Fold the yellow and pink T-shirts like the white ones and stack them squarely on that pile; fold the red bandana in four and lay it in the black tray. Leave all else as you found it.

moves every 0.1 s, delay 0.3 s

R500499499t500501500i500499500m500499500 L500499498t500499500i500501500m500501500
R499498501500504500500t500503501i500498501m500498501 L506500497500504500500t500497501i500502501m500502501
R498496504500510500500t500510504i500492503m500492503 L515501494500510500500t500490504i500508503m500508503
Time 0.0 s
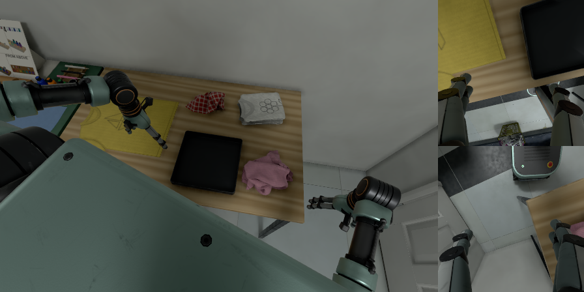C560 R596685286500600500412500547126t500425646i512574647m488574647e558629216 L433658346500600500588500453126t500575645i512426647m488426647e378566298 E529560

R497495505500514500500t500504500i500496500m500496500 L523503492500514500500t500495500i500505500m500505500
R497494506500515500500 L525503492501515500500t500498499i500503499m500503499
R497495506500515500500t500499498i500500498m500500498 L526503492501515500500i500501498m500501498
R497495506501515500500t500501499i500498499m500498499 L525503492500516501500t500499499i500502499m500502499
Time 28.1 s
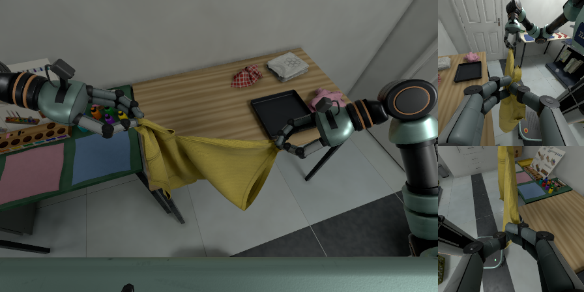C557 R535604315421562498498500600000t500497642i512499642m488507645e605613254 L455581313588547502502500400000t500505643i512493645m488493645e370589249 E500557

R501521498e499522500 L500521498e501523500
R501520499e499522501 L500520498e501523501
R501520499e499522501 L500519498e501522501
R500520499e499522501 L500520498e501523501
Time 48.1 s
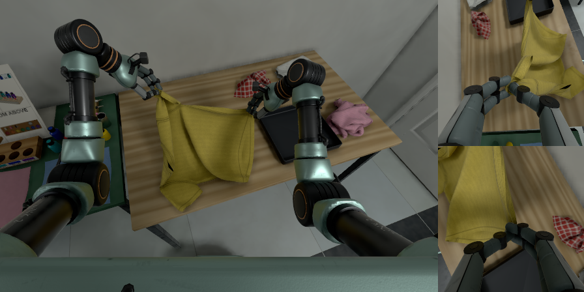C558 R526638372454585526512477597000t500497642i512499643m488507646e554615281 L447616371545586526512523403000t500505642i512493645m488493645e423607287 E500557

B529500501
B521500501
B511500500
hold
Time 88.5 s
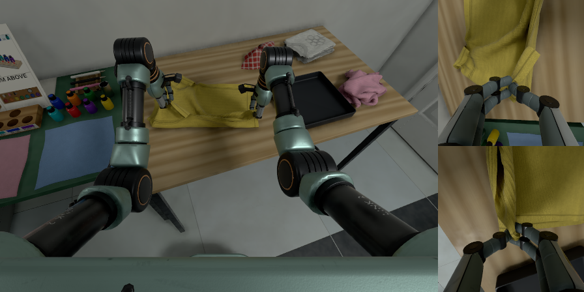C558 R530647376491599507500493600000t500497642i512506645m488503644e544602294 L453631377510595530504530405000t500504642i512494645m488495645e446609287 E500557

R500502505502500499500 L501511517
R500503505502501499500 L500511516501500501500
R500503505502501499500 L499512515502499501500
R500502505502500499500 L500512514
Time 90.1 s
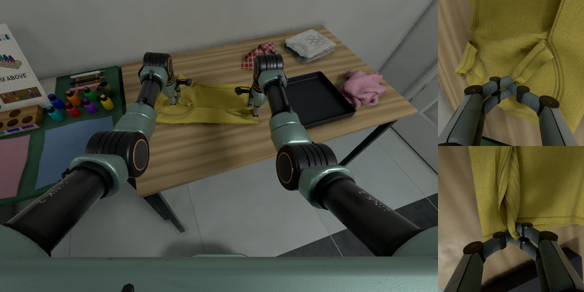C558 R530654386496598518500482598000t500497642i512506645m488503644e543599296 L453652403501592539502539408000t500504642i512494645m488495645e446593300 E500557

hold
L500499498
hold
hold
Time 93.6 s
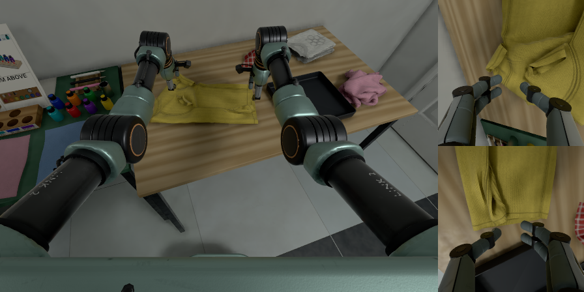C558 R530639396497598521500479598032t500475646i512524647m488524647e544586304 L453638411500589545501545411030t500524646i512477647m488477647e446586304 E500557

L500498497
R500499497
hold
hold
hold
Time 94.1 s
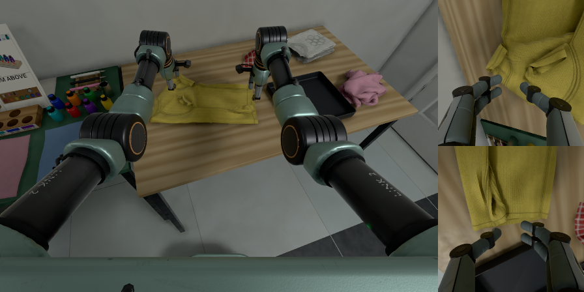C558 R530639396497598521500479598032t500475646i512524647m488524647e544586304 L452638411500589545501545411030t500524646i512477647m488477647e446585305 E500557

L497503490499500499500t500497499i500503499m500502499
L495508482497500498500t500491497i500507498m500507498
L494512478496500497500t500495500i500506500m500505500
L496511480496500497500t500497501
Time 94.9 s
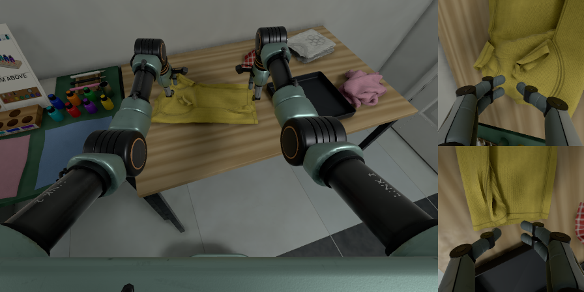C558 R530639396497598521500479598032t500475646i512524647m488524647e544586304 L451642405502591542502541409018t500518645i512483646m488482646e445594300 E500557

L505510487498500499500t500498500i500502500m500501500
L505510487498500499500t500495498i500504499m500504499
L505510489t500502501i500499501m500499501
L506508492499500499500t500496499i500503499m500503499
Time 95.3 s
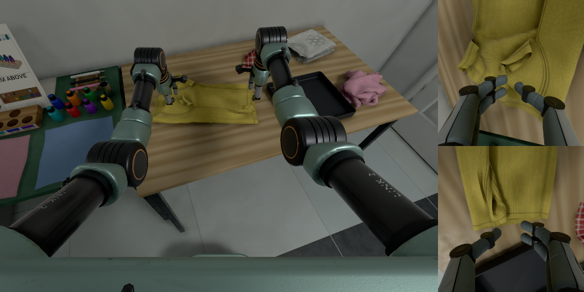C558 R530639396497598521500479598032t500475646i512524647m488524647e543586304 L451647398504593537503537407009t500513645i512487646m488486646e445599296 E500557

L506507495t500503502i500498501m500500501
L505505499
L506504502i500498501
L507501504
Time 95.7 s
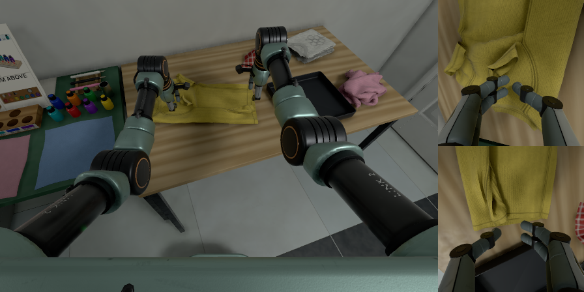C558 R530639396497598521500479598032t500475646i512524647m488524647e543586304 L453652394506594535504535406005t500511644i512489646m488488646e446602294 E500557

L508500505
L508499506501500500500
L508499507502500499500
L508499507503500498500
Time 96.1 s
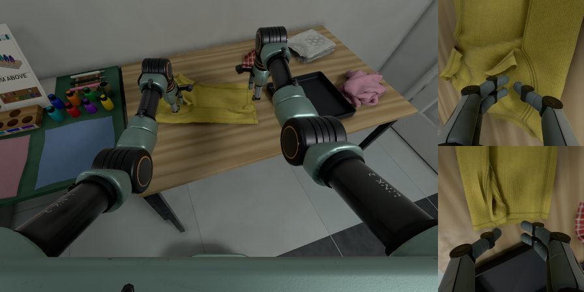C558 R530639396497598521500479598032t500475646i512524647m488524647e544586304 L456654395506594534504534406008t500513646i512488647m488488646e447601295 E500557

L508499507503500498500
L508499507503500499500
L508498507503500499500
L508499506503500498500
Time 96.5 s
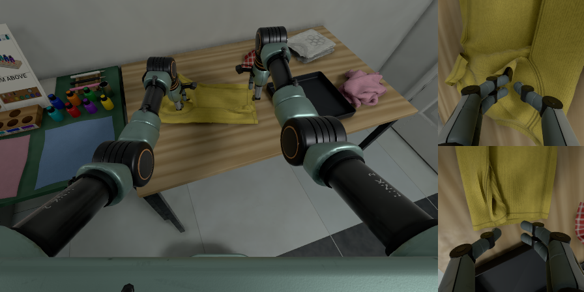C558 R530639396497598521500479598032t500475646i512524647m488524647e543586304 L459654398507593536504536407008t500513646i512488647m488488646e448598297 E500557

L508498507504500498500
L508499507504499499500
L509499507503499499500
L510499507503500498500
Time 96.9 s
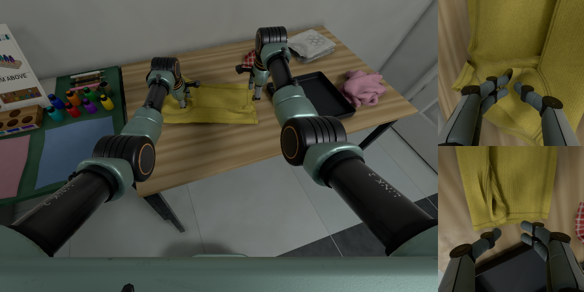C558 R530639396497598521500479598032t500475646i512524647m488524647e543586304 L463654402509591540505540408008t500513646i512488647m488488646e449595299 E500557

L509498508503500498500
L508498506503500499500
L507497505502500499500
L506497503t500502500i500498500m500498500
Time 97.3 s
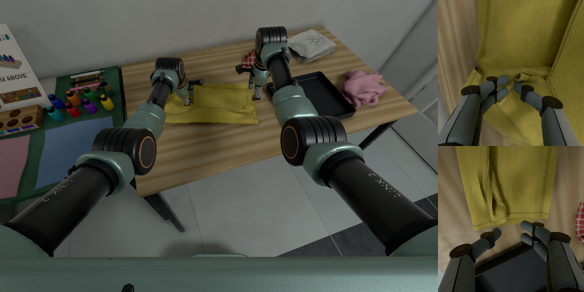C558 R530639396497598521500479598032t500475646i512524647m488524647e543586304 L467654406510589544506544410008t500513646i512488647m488488646e450591301 E500557

L504490503
L502484501t500504500i500496500m500496500
L500482499
R500498496 L499484496t500503500i500496500m500496500
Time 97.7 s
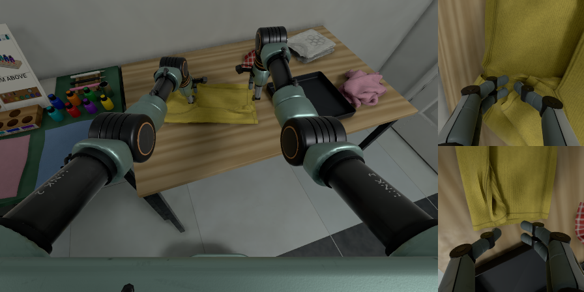C558 R530639396497598521500479598032t500475646i512524647m488524647e543586304 L470654409512588547507546412008t500513646i512488647m488488646e451583305 E500557

R501499491499500500500 L497486491498500500500t500502500
R501500486498501501500 L495487486496499501500t500503500i500497500m500497500
R502500480498501501500 L492487482494499502500
R503500475497501501500 L490488477492499502500t500504500i500497500m500497500
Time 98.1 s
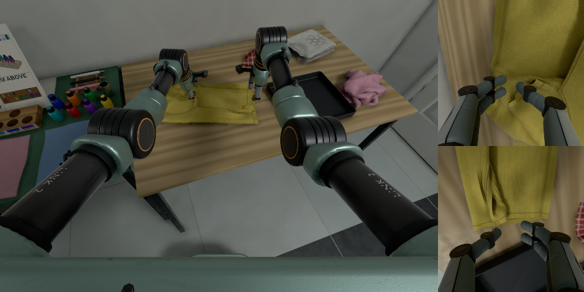C558 R530639396497598521500479598032t500475646i512524647m488524647e543587304 L470649410512588547507546412015t500517646i512484647m488485646e452583305 E500557

R504501469496501501500 L487489471490499502500
R504501465496502501500 L485491466488499502500t500503500i500497500m500496500
R505502460495502501500 L483492462486499503500i500497500
R506503457494502501500 L481493459484499503500t500503500i500497500m500497500
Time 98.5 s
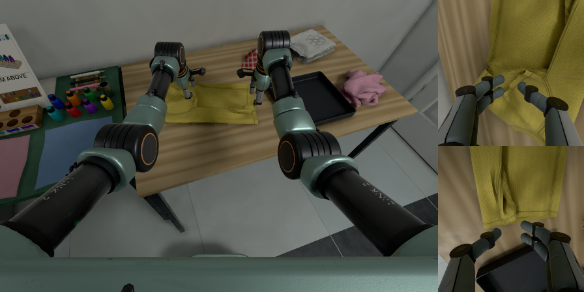C558 R531639390496598519501481598032t500475646i512524647m488524647e543595299 L468644405510591541507540409021t500520646i512481647m488481647e452591301 E500557

R506503453493502501500 L478495454483499503500
R506503453493502501500 L478496453483499503500
R503501469 L486498469488499502500
R501500488498501500500 L495499488495500501500
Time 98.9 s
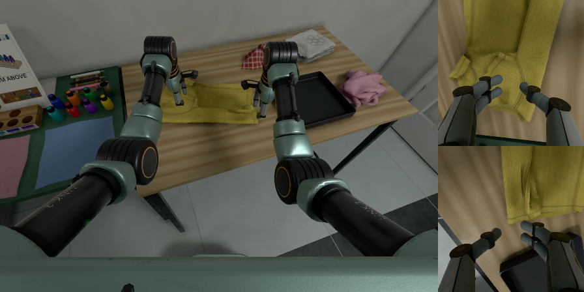C558 R533640375494599513504487599032t500475646i512524647m488524647e543606289 L462641391506597525508524403028t500523646i512478647m488478647e450597297 E500557

L500500498
hold
R500499499
hold
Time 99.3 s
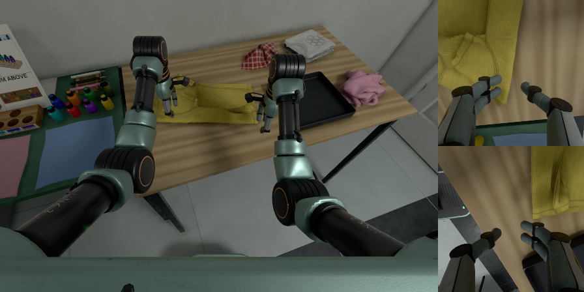C557 R535641360493600507506494600032t500475646i512524647m488524647e542613282 L455640376503600506509506401032t500525646i512477647m488476647e448601295 E500557

hold
B502500500
B510498502
L500499500 B520496503
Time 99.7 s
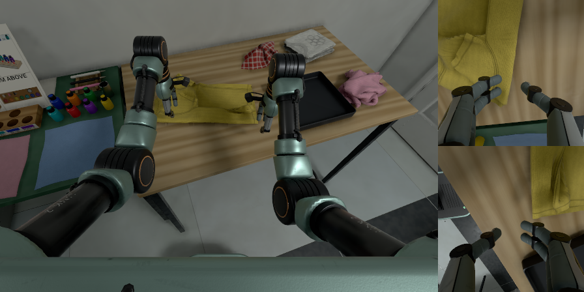C558 R535641360494600506506495600032t500475646i512524647m488524647e542612282 L455640375503600506508505400032t500525646i512477647m488476647e448601294 E500557

B531494505
B541493506
B550491508
B555491508
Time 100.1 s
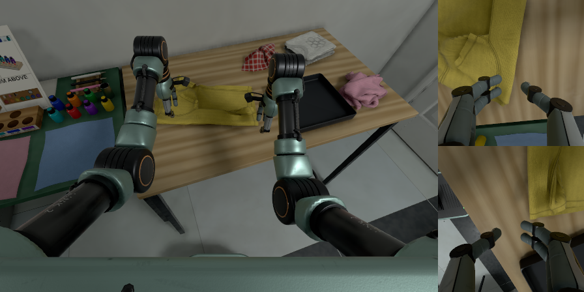C557 R535641361494600506506494600032t500475646i512524647m488524647e542613285 L455640376503600506508506401032t500525646i512477647m488476647e449601298 E500557

B558490509
B560490509
B559490509
B557490509
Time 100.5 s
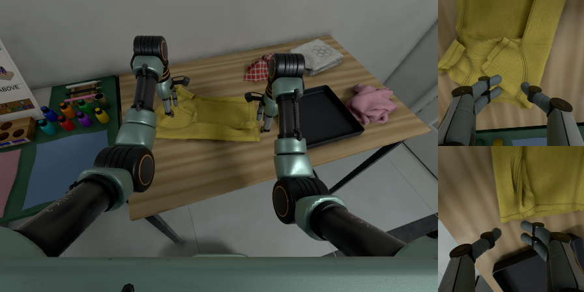C558 R535641360494600506506495600032t500475646i512524647m488524647e542612283 L455640376503600506508505400032t500525646i512477647m488476647e448600295 E500557

B553491508
B546492507
B537494506
B526495505
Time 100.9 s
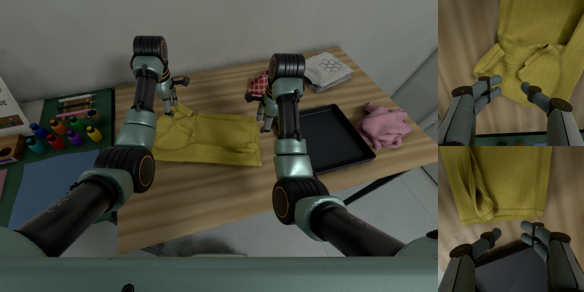C558 R535641360494600506506495600032t500475646i512524647m488524647e542612285 L455640375503600506508505400032t500525646i512477647m488476647e448601297 E500557

B516497503
hold
hold
hold
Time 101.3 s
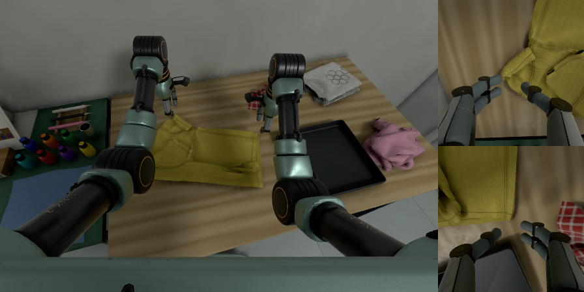C558 R535642359493600505506495600032t500475646i512524647m488524647e542612281 L454640374503600505508505400032t500525646i512477647m488476647e448601294 E500557

hold
hold
hold
hold
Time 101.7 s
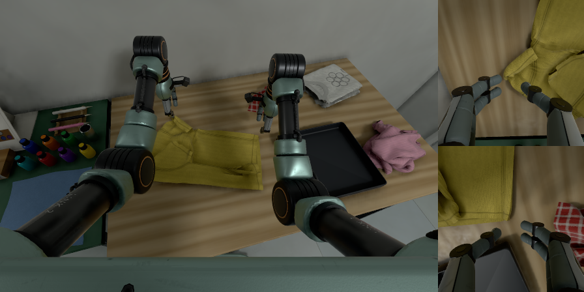C557 R535641360494600506506495600032t500475646i512524647m488524647e542613282 L455640375503600506508506400032t500525646i512477647m488476647e448601295 E500557

hold
hold
hold
R496501481503501507500t500502500i500497500m500498500 L498502495500506499500t500497500i500502500m500502500
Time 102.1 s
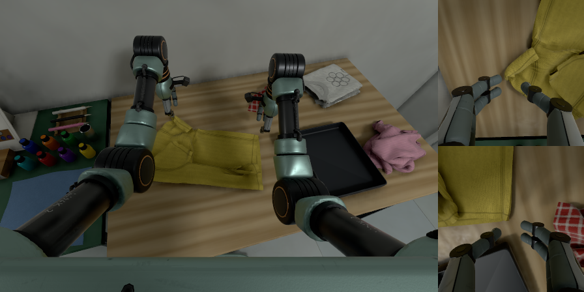C558 R535641360494600506506495600032t500475646i512524647m488524647e542612282 L455640375503600506508505400032t500525646i512477647m488476647e448601294 E500557

R492502464507502513500t500504499i500496499m500496499 L496506491499511499500t500496499i500503499m500503499
R490504456508502515500t500513496i500490497m500490497 L495507488499513499500t500487496i500510497m500509498
R490504456507501516500t500505500i500494500m500495500 L496506489499513499500t500495500i500505500m500505500
R491505460506501514500t500503501m500497501 L496507491499512499500t500497501i500503501
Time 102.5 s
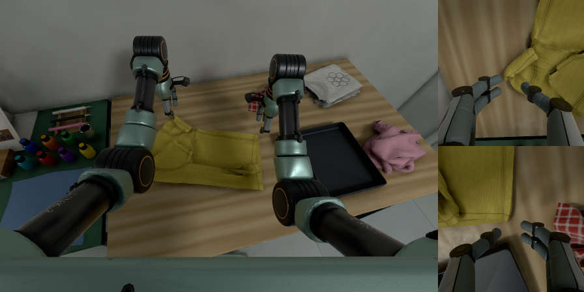C558 R534641357490599507507493600031t500475646i512524647m488524647e542615279 L454641375504600506505505400031t500525646i512477647m488477647e448601294 E500557

R492505466506501512500t500501502i500498501m500498501 L497507493499510499500t500499502i500502501m500502501
R493506469505501511500t500501500i500499500m500499500 L498508493499509499500t500497500i500504500m500504500
R494506471504501509500t500508497i500493498m500494498 L498507493500508499500t500494498i500505499m500505499
R495506474502501507500t500502500i500497500m500497500 L499507494500507499500t500487494i500510496m500510496
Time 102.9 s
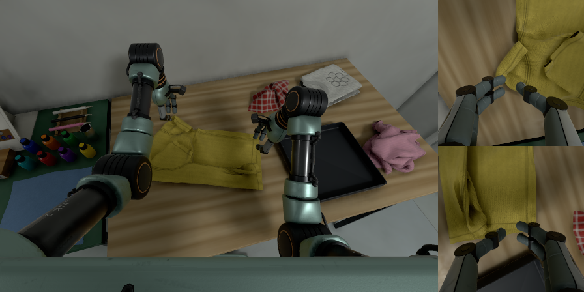C557 R530643341470594518512485598017t500483645i512517646m488517646e545625260 L453644371506600503487504401017t500517645i512483646m488483646e446604292 E500557

R496506476501501505500t500503499i500498499m500497499 L500507495500506500500t500499500i500501500m500501500
R497507479501501504500t500508497i500494498m500493498 L501508496500505500500t500498500i500502500m500502500
R497509480501501503500t500500501i500499500m500499500 L502509497500504500500t500506503i500497502m500497502
R497510481501501502500t500504499i500496499m500497499 L502509497500504500500t500500501i500501500m500500501
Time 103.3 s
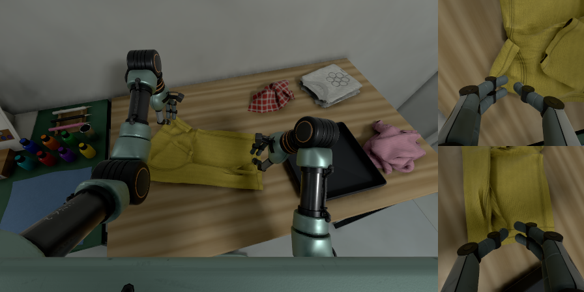C557 R527646329458587524516481597008t500488644i512512646m488513646e548630243 L452647369508600502475504403005t500510643i512489645m488488645e445607290 E500557

R498510483501500502500t500496502i500503501m500503501 L502508497500503500500t500503502i500498501m500498501
R498509486501500502500t500496502i500502502m500502502 L501507497500503500500i500499501m500500501
R499508489t500496502 L502506498
R499506494i500501501 L502504499t500501500
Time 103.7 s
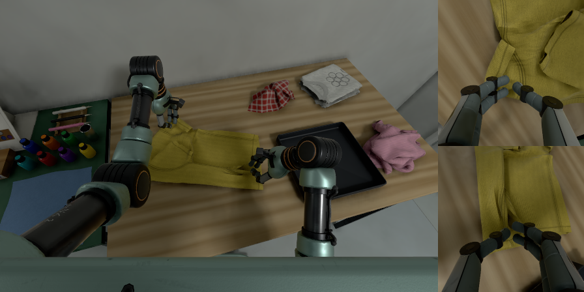C557 R525649320455585526518480596002t500490644i512510645m488510645e548630231 L452651368508600501469503405005t500511644i512489646m488488646e445608289 E500557

R500505498 L503503500
R500504502 L504502503
R501503504499500499500 L506501506
R501501506 L506500507
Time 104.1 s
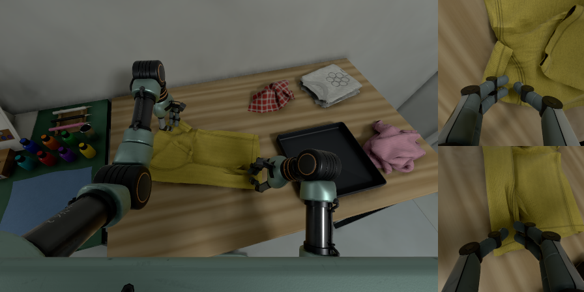C557 R525653316453584527519479596008t500487645i512512647m488512647e548629225 L453654367508600500466503406008t500513646i512488647m488488647e446608288 E500557

R500501507 L507499508501501500500
R500500508500500499500 L507499508501500499500
R501500508499500499500 L508500509502500497500
R501499508499500499500 L508500510502500496500
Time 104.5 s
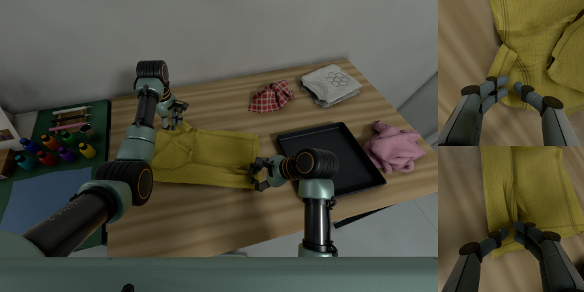C557 R525655318454585526519480596008t500487645i512512647m488512647e548630227 L455655370508600500466503406008t500513645i512488647m488488647e447606290 E500557

R500500508500499499500 L508500509503500496500
R500500509500499499500 L509498510503499495500
R500499508500499498500 L510499510503499494500
R501499509 L509499510503499494500
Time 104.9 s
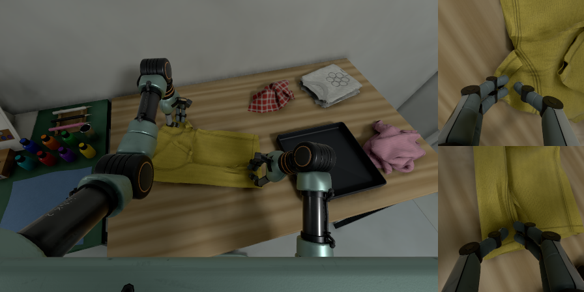C557 R525655321455585525518481596008t500487645i512512647m488512647e549630231 L459656374511599502466506406008t500513645i512488647m488488647e447603293 E500557

R500499508499499499500 L508499509503499494500
R501499509499499499500 L509499510503499495500
R500499509499499499500 L510500511503500495500
R500499510499499499500 L512499511503500495500
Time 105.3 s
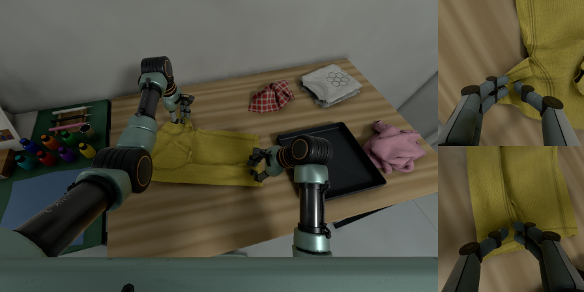C557 R525655325456586525517481597008t500487645i512512647m488512647e548630235 L463656378518598506468512406008t500513645i512488647m488488647e447601295 E500557

R500499509499500499500 L511499511503499495500
R501499509499500498500 L512499511503499494500
R500499509498499498500 L511500510503499494500
R500498510498499499500 L509499509503499496500
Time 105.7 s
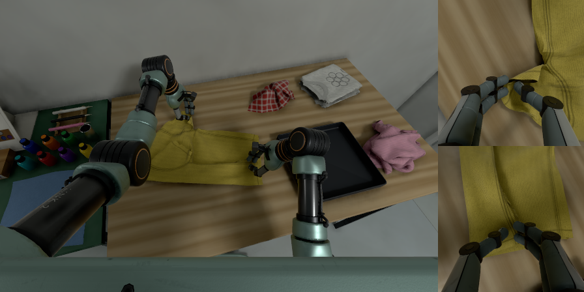C557 R525655330457587522515482597008t500487645i512512647m488512647e548630241 L467656383526596510469518407008t500513645i512488647m488488647e446597298 E500557

R500499509498499499500t500499500i500501500 L507499507503499497500m500499500
R501498508 L505497506502499498500
R502495506499499499500t500497500i500503500m500503500 L502495503501497499500t500503500i500497500m500497500
R502488505498499498500i500503500 L500486501500494503500
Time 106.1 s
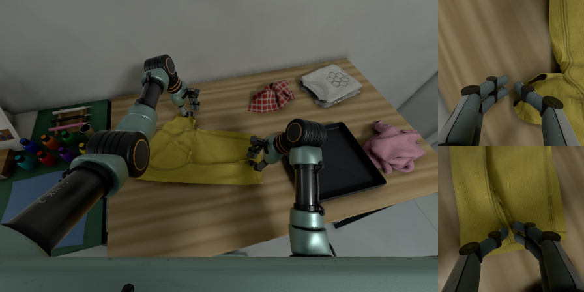C558 R526655334459589520514485598008t500487646i512512647m488512647e548629247 L472656388532594514472524407008t500513645i512488647m488488647e447593301 E500557

R502481505498499498500t500497500i500503500m500504500 L498480499499491506500t500504500i500496500m500497500
R503481508497499498500t500496500i500504500m500504500 L497480497499490507500t500504500i500496500m500496500
R504487512497500496500 L494486495498492508500i500496500m500496500
R505491519495501493500t500496500i500505500m500504500 L488489493497494509500t500504500i500496500m500495500
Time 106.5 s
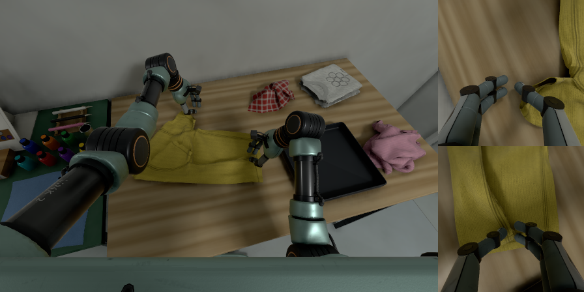C558 R526653337460590517512487598012t500485646i512514647m488514647e548628252 L473654391532593517477525406012t500515645i512486647m488486647e447592301 E500557

R505492525494501490500t500497500 L482491491497495509500i500496500
R506493532493502488500t500495500i500505500m500505500 L476494488496496509500t500505500i500495500m500495500
R507495533494503487500 L475496486495497509500
R505497521496502491500 L483497491
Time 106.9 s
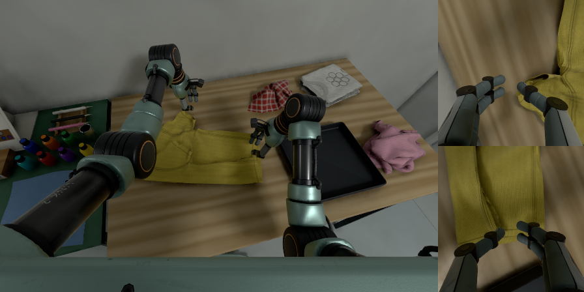C557 R528648342465593512511491599020t500481646i512518647m488518647e547625262 L470648390519597518485521403020t500519646i512482647m488482647e450594300 E500557

L494498495499499502500
hold
hold
hold
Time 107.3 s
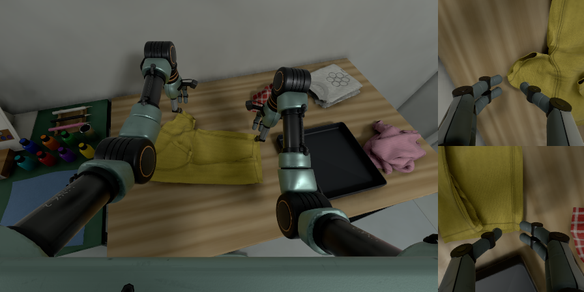C558 R531646354481598504513498599029t500476646i512522647m488522647e544617276 L461646385507599513488514402030t500524646i512477647m488477647e450596298 E500557

hold
R500499500 L500499500
R500499500 L500500500
R500499500 L500499500
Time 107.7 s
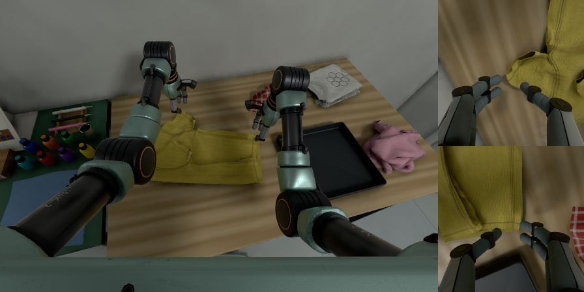C558 R531646354481598505513498599030t500476646i512523647m488523647e544617277 L461646385507599513488514402030t500524646i512477647m488477647e449596298 E500557

hold
hold
hold
R499507501499499496500 L500507499497502501500
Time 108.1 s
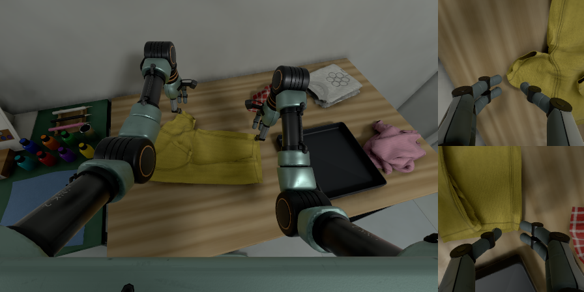C558 R531646354481598505513498599030t500476646i512523647m488523647e544617277 L461646385507599513488514402030t500524646i512477647m488477647e449596298 E500557

R498515503497497493500 L501515499494504501500
R498517505497497493500 L501517499494504501500
R498515504498498495500 L501515498496503501500
R499512501499499497500 L501511498498502501500
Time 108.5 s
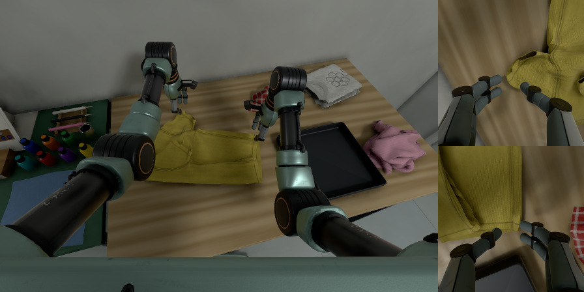C558 R531647355483598504513498599030t500476646i512523647m488523647e543616277 L461647385507599512487512402030t500524646i512477647m488477647e449595299 E500557

R500509499 L501508497
R501508499 L500507497
R500508499 L500508498
R500506499 L500506499
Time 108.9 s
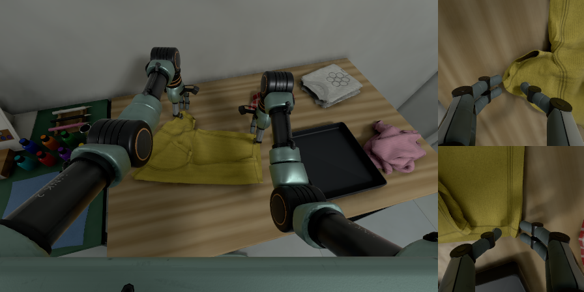C558 R530655356491600500509501600030t500476646i512523647m488523647e541615279 L461655385505600504482505402030t500524646i512477647m488477647e449588303 E500557

R500504499 L500504498501500499500
hold
Rm500501500
hold
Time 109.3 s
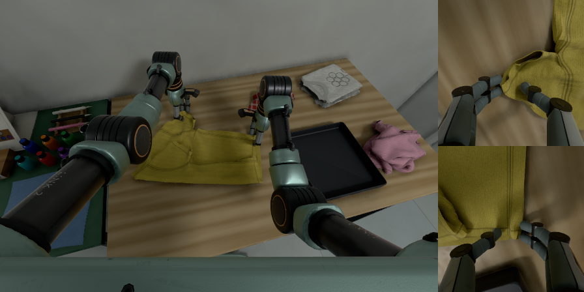C558 R530658356491600500509501600030t500476646i512523647m488523647e541615278 L461658385506600504482505402030t500524645i512477647m488477647e449586304 E500557

hold
R500500499t500503499i500498499m500498499 Lt500499500i500502499m500502499
R500501499t500507498i500495499m500495499 L500502498t500495499i500505499m500505499
Rt500510497i500492498m500492498 Lt500499500i500502500m500502500
Rt500509497i500493498m500493498 Lt500495499i500504499m500505499
Rt500505499i500495499m500495499 Lt500491498i500507498m500508498
